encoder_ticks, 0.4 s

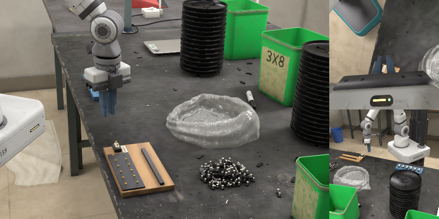R joints -8 9 127 1 44 40, 437 56 850, -1 1 -100, 54 84 0, 12. Torso joints 356. Camera 919 -1003 1385, -27 87 -42, 95 31 3
1956,2152,3495,2057,2551,2503,12,356

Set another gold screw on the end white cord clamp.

2085,2227,3429,2049,2540,2212,12,356
